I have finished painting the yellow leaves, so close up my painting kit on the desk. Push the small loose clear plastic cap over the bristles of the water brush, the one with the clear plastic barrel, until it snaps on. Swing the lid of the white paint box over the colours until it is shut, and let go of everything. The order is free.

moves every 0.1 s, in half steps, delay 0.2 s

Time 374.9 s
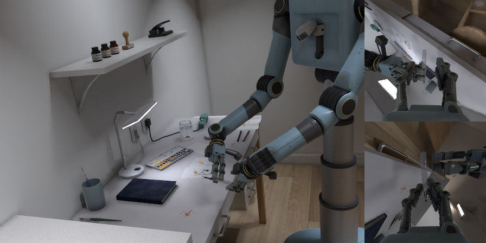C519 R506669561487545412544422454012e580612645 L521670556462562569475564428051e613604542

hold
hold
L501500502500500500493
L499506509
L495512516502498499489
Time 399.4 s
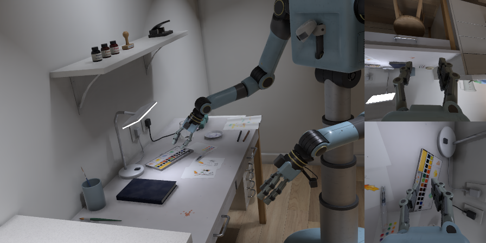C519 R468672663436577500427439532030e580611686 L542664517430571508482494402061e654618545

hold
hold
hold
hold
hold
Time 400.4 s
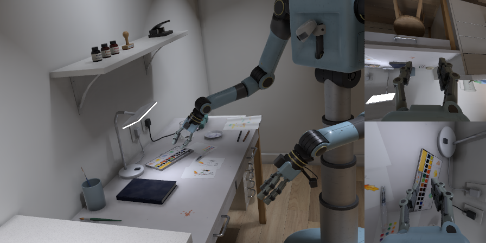C519 R468672663436577500427439532030e580611686 L542664517430571508482494402061e654618546

hold
hold
hold
hold
hold
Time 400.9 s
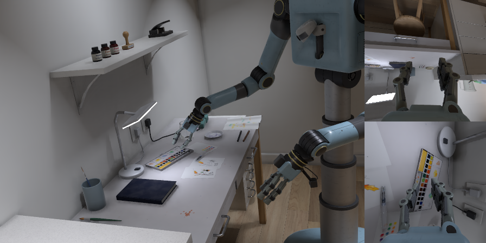C519 R468672663436577500427439532030e580611686 L542664517430571508482494402061e654618546

hold
hold
hold
hold
hold
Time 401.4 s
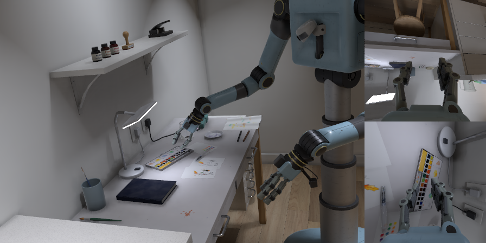C519 R468672663436577500427439532030e580611686 L542664517430571508482494402061e654618546

hold
hold
hold
hold
hold
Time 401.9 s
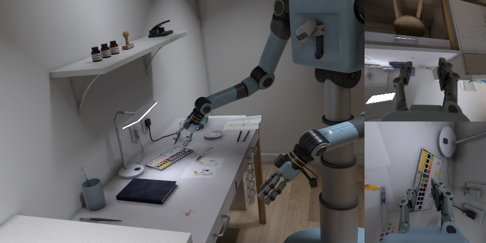C519 R468672663436577500427439532030e580611686 L542664517430571508482494402061e654618545

R500498500
Re501506504 Le503506501
hold
Re503516508 Le503516501
Re503518508 L500496500e502520499
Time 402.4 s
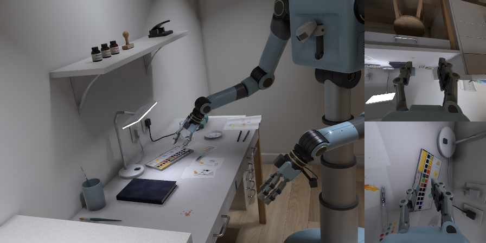C519 R468672663436577500427439532030e580611686 L542664517430571508482494402061e654619546

Re501522510 Le502526499
Re501522510 Le502524499
R500498500e499524511 Le500528500
Re500526513 Le499530498
Re498530513 Le499534498
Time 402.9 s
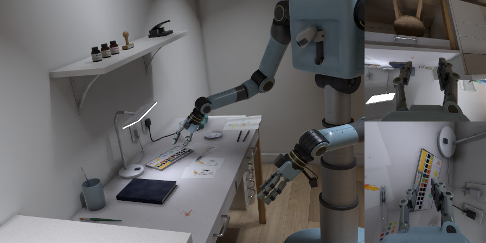C519 R468672663436577500427439532030e580616688 L542664517430571508482494402061e655624545

Re498532513 Le499536496
Re496534514 L498498501e497538497
R498498501e494534515 Le496540495
Re494536515 Le494542496
Re493536515 L500498500e496542493
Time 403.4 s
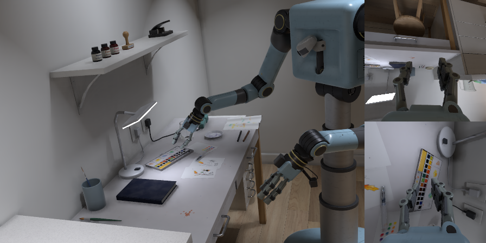C519 R468671663436577500427439532030e580623692 L542664517430571508482494402061e654633545

R499498498e493534515 Le494542494
Re493534515 Le493542492
Re491534516 Le491542492
R498500501e489532517 Le490542491
Re488532515 Le489542491
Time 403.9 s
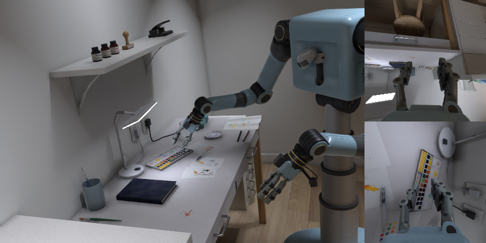C519 R468671663436577500427439532030e578632696 L542664517430571508483494402061e653644543

Re489530517 Le488542489
Re486530515 Le486542490
Re486530515 L498498501e485542488
Re484530516 Le483542489
Re484528516 Le483542487
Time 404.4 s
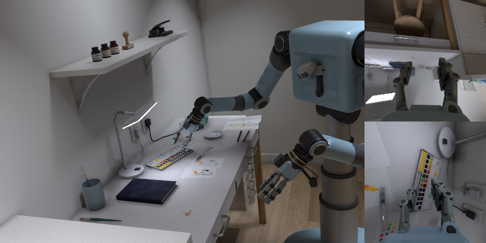C519 R468671663436577500427439532030e575640700 L542664517430571508483494402061e650655541

Re484528516 Le483540487
R497498499e484526514 Le480540486
R497498499e482526515 Le480540486
Re482526515 L500500500e480540484
R500500500e482524517 Le478538484
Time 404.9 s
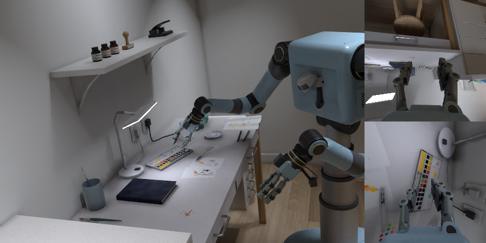C519 R468671663436577500427439532030e571647704 L542664517430571508483494402061e645665537

Re482522515 Le478538484
Re484520514 Le478534484
Re487516511 Le481528487
R500500500e488512508 L500500500e486522490
Re492510507 Le489518491
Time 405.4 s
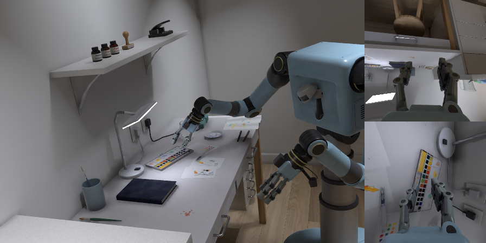C519 R468671663436577500427439532030e566653708 L542664517430571508483494402061e639675533

R500502500e494510506 L500502500e489516493
Re493508504 Le492512494
hold
R500500500
Re499504503 Le497504499
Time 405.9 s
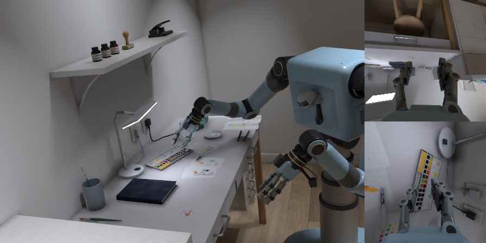C519 R468672663436577500427439532030e564656710 L542664517430571508483494402061e635679531

hold
hold
hold
hold
R470508525494512502500
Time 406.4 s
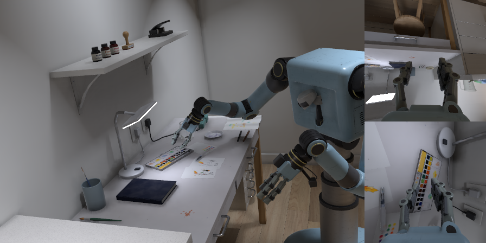C519 R468671663436577500427439532030e563656710 L542664517430571508482494402061e635680531

R441516550489522504500
R426522561486528496500
R430526560485528486500
R435530556481528470500
R442534554480526460500
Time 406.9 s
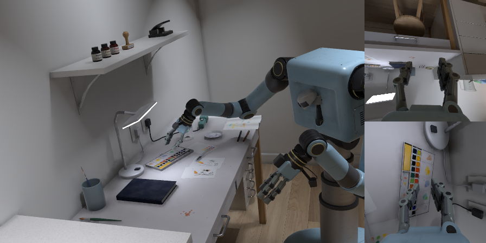C519 R456675673438578504432444547030e560655709 L542664517430571508482494402061e635680531

R456532538479520458500
R470526525483514462500
R482518515488508470500
R491510510493504479500
R497506503496502489500
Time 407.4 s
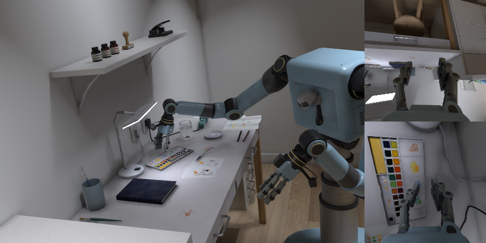C519 R444683683467594497428477566030e542648695 L542664517430571508483494402061e635680531

R499500503
hold
hold
hold
R504510501500500500486
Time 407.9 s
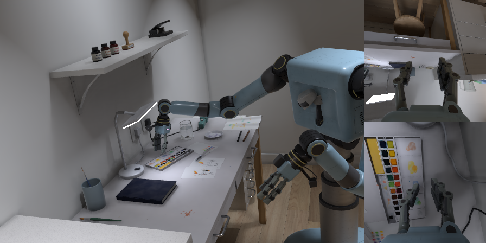C519 R443684684474596495428484567030e537644690 L542664517430571508482494402061e635680531

R506520500500500500484
R504522501
R503516501
R502512499
R502510499
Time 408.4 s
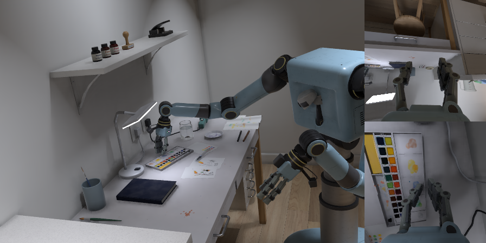C519 R444687684474596495428484567014e538645690 L542664517430571508482494402061e635680531

hold
R500500500500500500486
hold
hold
hold
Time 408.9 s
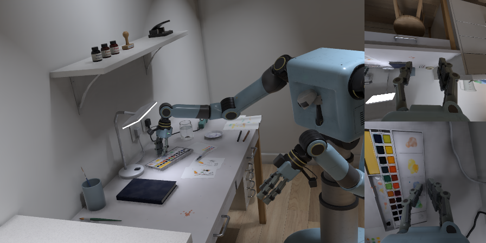C519 R444689684474596495428484567012e538646690 L542664517430571508482494402061e635680531

hold
hold
hold
R500496500
R502490499503500501500
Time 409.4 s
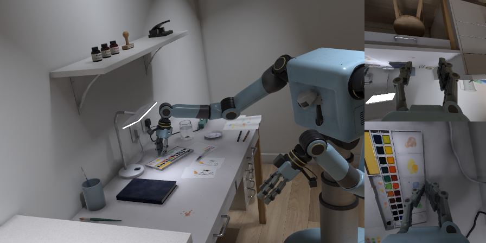C519 R444689684474596495428484567002e538645690 L542664517430571508482494402061e635680531

R502482499506500506500
R506476498513500513500
R507474496524500526500
R509474490534498537500
R513476487538498542500
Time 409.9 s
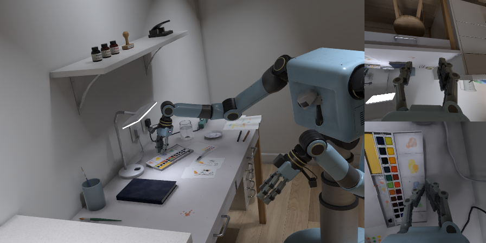C519 R444685684468595501429475566001e540647692 L542664517430571508482494402061e635680531

R514476485540498541500
R516478484540500541500
R518480483540500543500
R519484483540500543500
R521486480540500543500
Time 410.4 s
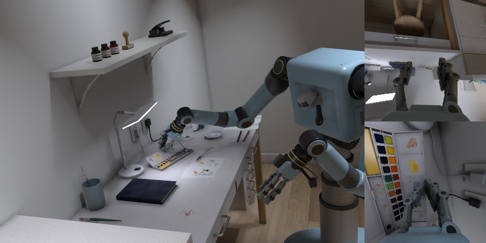C519 R448679681437571530447431549001e554660693 L542664517430571508482494402061e635680531

R521488480540500543500
R523490480540500543500
R521494480534500539500
R518498483529498530500
R509500490517498518500
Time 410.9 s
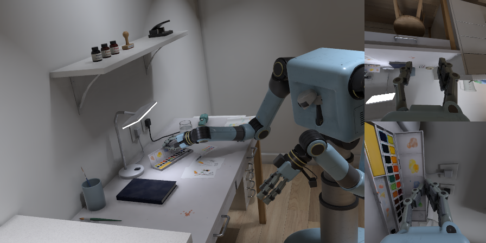C519 R452676676419533548475406523001e570674683 L542664517430571508482494402061e635680531

R505500496
R502500499501500502500
hold
hold
hold
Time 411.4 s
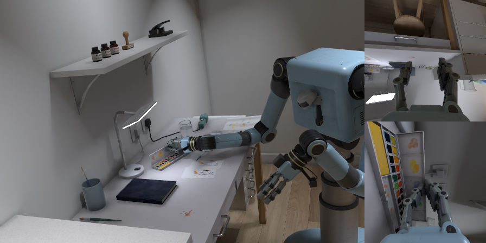C519 R455676674415514550489401510001e576678679 L542664517430571508482494402061e635680531

hold
hold
hold
hold
hold
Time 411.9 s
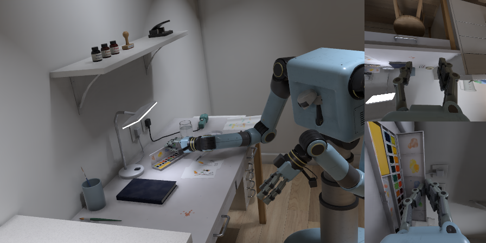C519 R455676674415514550489401510001e576678679 L542664517430571508482494402061e635680531

hold
hold
hold
hold
R500498500500500500514
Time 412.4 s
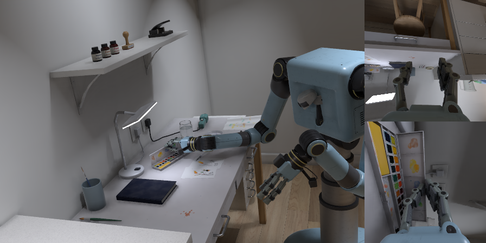C519 R455676674415514550489401510001e576678679 L542664517430571508482494402061e635680531

R500498500500500500512
hold
hold
R497500503493506492512
R491502510481516477500
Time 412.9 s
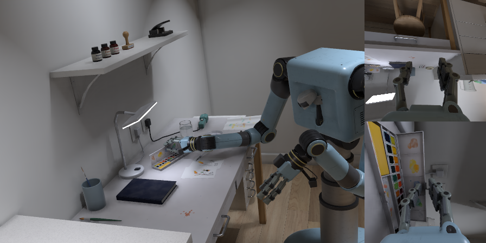C519 R455675674415514550489401510018e576678679 L542664517430571508482494402061e635680531

R486504513472522461517
R487510511469524452500
R495514504468520450500
R501516497470514455500
R511512490476508466496
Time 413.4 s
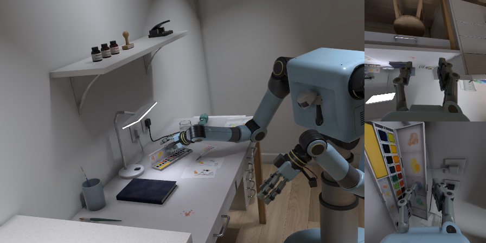C519 R452677676432547556466412532036e564673676 L542664517430571508482494402061e635680531

R521504480484504478500
R529500473489502487493
R529500473490502489500
R526502478490500489500
R523506480487500487500
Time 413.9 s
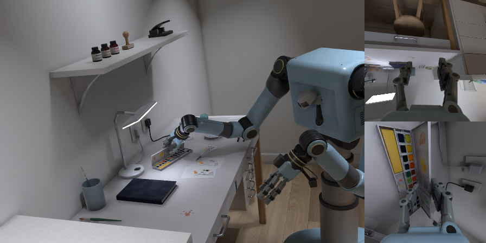C519 R457679672448570549449429548027e555668674 L542664517430571508482494402061e635680531

R523512480487500486500
R521512480484502484500
R518514483483502481500
R513516489480500479500
R510518492480500479494
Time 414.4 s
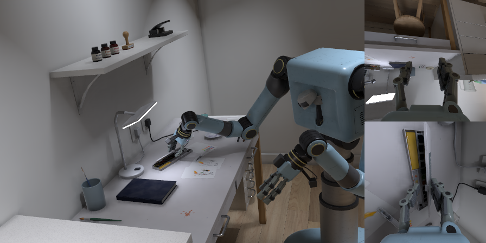C519 R463682666458581540441442556027e554668674 L542664517430571508482494402061e635680531

R509520495481500481500
R505518496484500484500
R503518497490500489500
R502518499494500494500
R502516499497500497500
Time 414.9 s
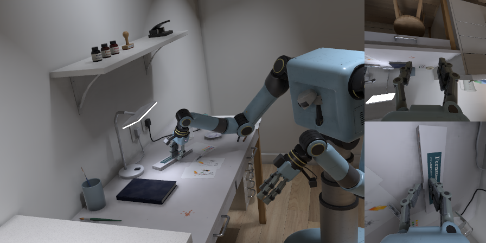C519 R464686665471592527433460563021e550664677 L542664517430571508482494402061e635680531

R503510501
R500510500
hold
hold
hold
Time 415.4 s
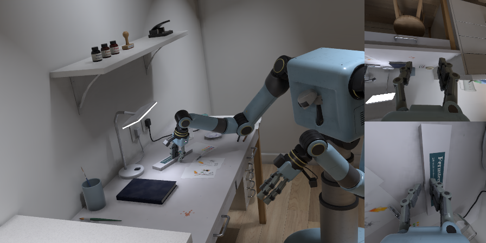C519 R465689664473593525432464564022e550664678 L542664517430571508482494402061e635680531

hold
R503510501
hold
hold
hold
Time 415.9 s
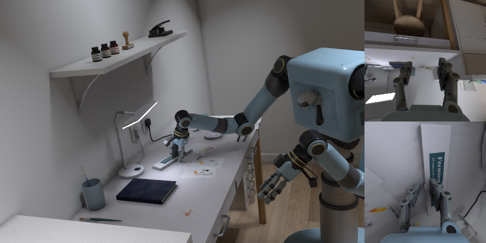C519 R465689664473593525433463564022e550664677 L542664517430571508482494402061e635680531

hold
hold
hold
hold
hold
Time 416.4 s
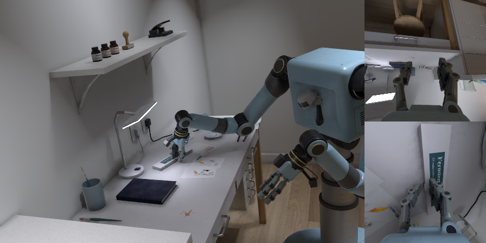C519 R465689664473593525433463564022e550664678 L542664517430571508482494402061e635680531

hold
hold
hold
hold
hold
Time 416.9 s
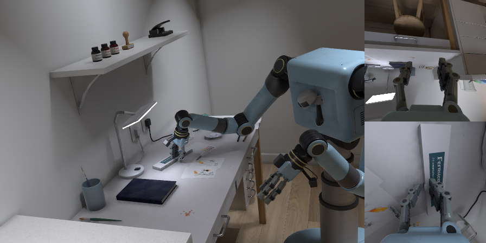C519 R465689664473593525433463564021e550664678 L542664517430571508482494402061e635680531

hold
hold
hold
hold
hold
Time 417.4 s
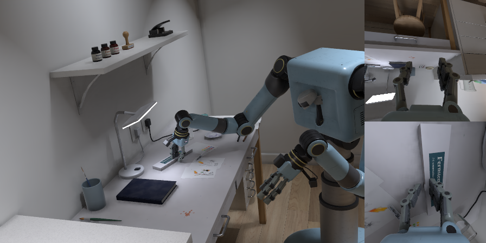C519 R465689664473593525433463564021e550664678 L542664517430571508482494402061e635680531

hold
hold
hold
hold
hold
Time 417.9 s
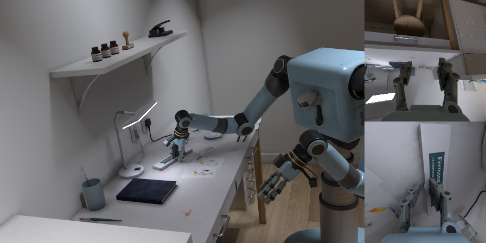C519 R465689664473593525432463564021e550664678 L542664517430571508482494402061e635680531

hold
hold
hold
hold
hold
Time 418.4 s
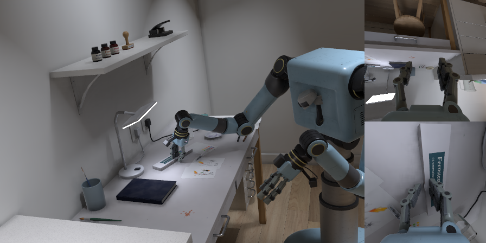C519 R465689664473593525432464564021e550664678 L542664517430571508482494402061e635680531

hold
hold
hold
hold
hold
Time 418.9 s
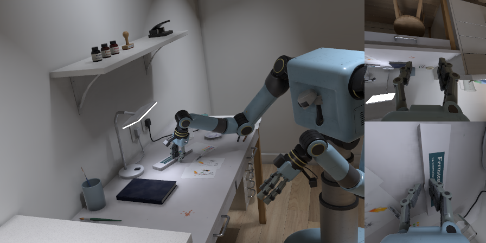C519 R465689664473593525432464564021e550664678 L542664517430571508482494402061e635680531

hold
hold
hold
hold
hold
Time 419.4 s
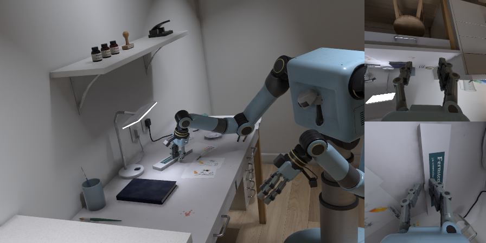C519 R465689664473593525432464564021e550664678 L542664517430571508482494402061e635680531

hold
hold
hold
hold
hold
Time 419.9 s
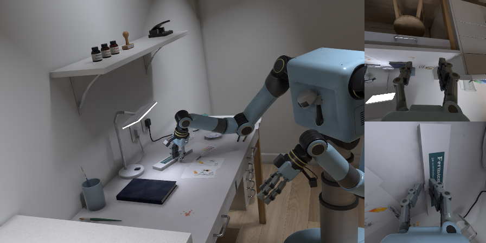C519 R465689664473593525432464564021e550664678 L542664517430571508482494402061e635680531

hold
hold
hold
hold
hold
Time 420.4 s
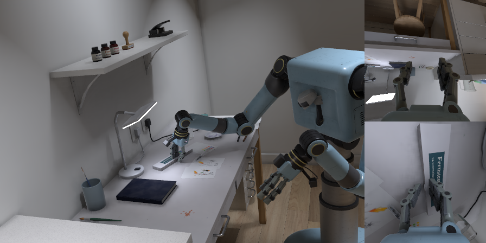C519 R465689664473593525432464564021e550664678 L542664517430571508482494402061e635680531

hold
hold
hold
hold
hold
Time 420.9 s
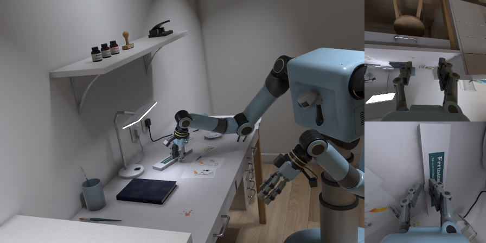C519 R465689664473593525432464564021e550664678 L542664517430571508482494402061e635680531

hold
hold
hold
hold
hold
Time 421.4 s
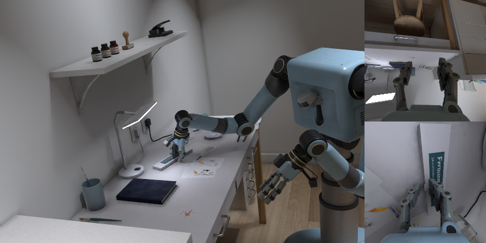C519 R465689664473593525432464564021e550664678 L542664517430571508482494402061e635680531

hold
hold
hold
hold
hold
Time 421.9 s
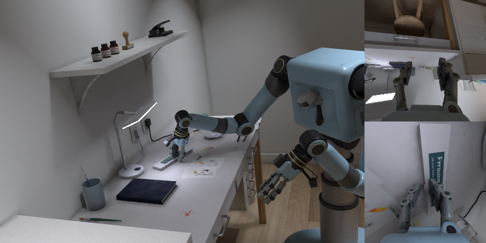C519 R465689664473593525432464564021e550664678 L542664517430571508482494402061e635680531

hold
hold
hold
hold
hold
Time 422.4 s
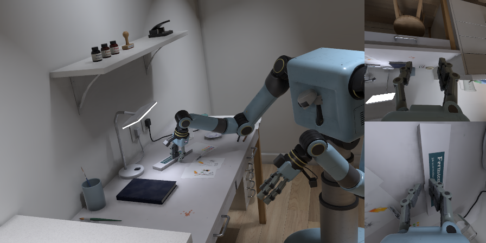C519 R465689664473593525432464564021e550664678 L542664517430571508482494402061e635680531

hold
hold
hold
hold
hold
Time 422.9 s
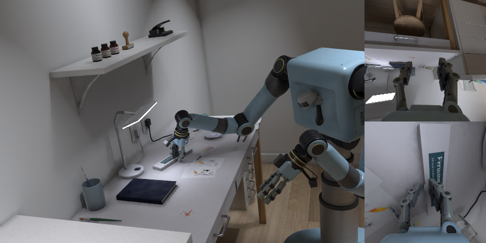C519 R465689664473593525432464564021e550664678 L542664517430571508482494402061e635680531

hold
hold
hold
hold
hold
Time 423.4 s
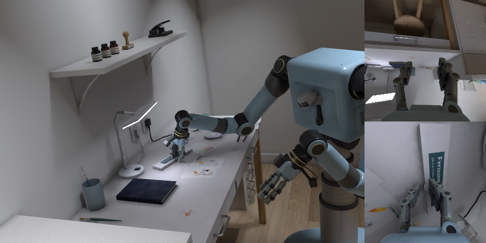C519 R465689664473593525432464564021e550664678 L542664517430571508482494402061e635680531

hold
hold
hold
hold
hold
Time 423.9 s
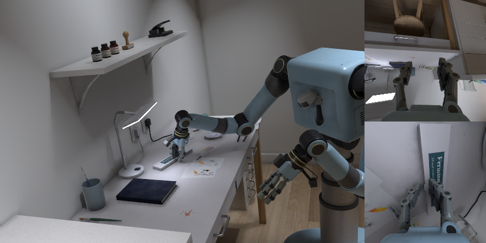C519 R465689664473593525432464564021e550664678 L542664517430571508482494402061e635680531

hold
hold
hold
hold
hold
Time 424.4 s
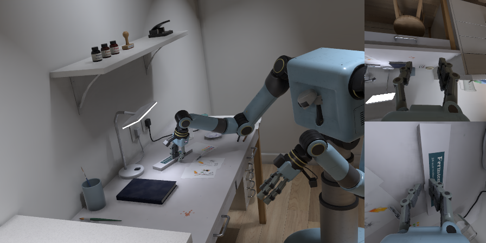C519 R465689664473593525432464564021e550664678 L542664517430571508482494402061e635680531

hold
hold
hold
hold
hold
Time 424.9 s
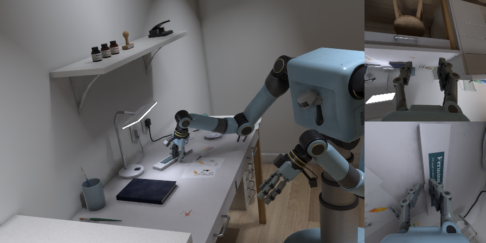C519 R465689664473593525432464564021e550664678 L542664517430571508482494402061e635680531

hold
hold
hold
hold
hold
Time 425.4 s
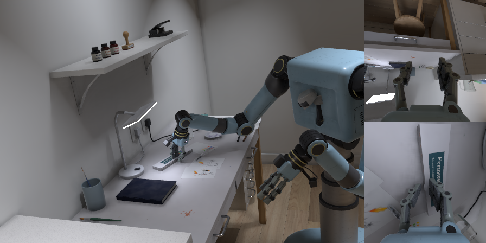C519 R465689664473593525432464564021e550664678 L542664517430571508482494402061e635680531

hold
hold
hold
hold
hold
